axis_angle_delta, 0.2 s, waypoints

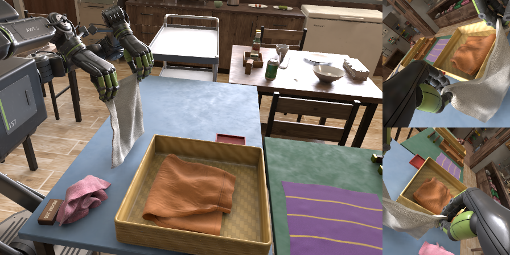R 414 -18 266, 11 -5 -99, 99 -8 12, 0, tips 17 43 122, 21 57 125, 4 58 125, -12 53 122, -28 55 109. L 454 170 258, 17 -8 -98, -81 56 -18, 0, tips 15 -43 122, 21 -58 125, 4 -57 124, -12 -54 122, -28 -57 109. Base. Camera 766 -793 667, -10 85 -52, 99 15 5

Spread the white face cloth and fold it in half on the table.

right position: 1.4 0.7 2.7; rotation: 0.24 -0.39 0.89 4.3; thumb: 0.0 1.0 -0.4; index: -0.1 -0.8 -0.3; middle: 0.0 -0.3 -0.1; ring: 0.0 0.0 0.0; little: 0.0 0.0 0.0
left position: 0.1 1.8 2.9; rotation: -0.03 0.12 0.99 6.0; thumb: 0.1 -0.8 -0.3; index: -0.1 0.6 -0.2; middle: 0.0 0.2 -0.1; ring: 0.0 0.0 0.0
